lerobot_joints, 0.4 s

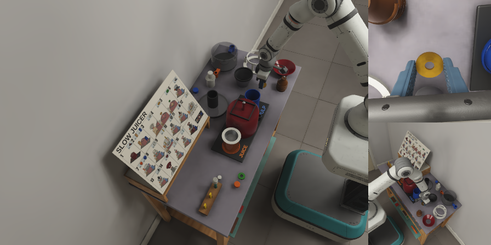R joints 20 46 113 0 21 -18, 514 -167 59, 0 0 -100, 4 100 0, 38. Torso joints 542. Camera 349 774 1177, 33 -43 -84, -89 -45 -12
{"j1.pos": 20.2, "j2.pos": 45.8, "j3.pos": 112.8, "j4.pos": -0.1, "j5.pos": 21.2, "j6.pos": -18.0, "grip.pos": 35, "t1.pos": 541.6}

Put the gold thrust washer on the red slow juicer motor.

{"j1.pos": 14.3, "j2.pos": 34.5, "j3.pos": 116.1, "j4.pos": -0.1, "j5.pos": 29.4, "j6.pos": -12.3, "grip.pos": 26, "t1.pos": 541.5}
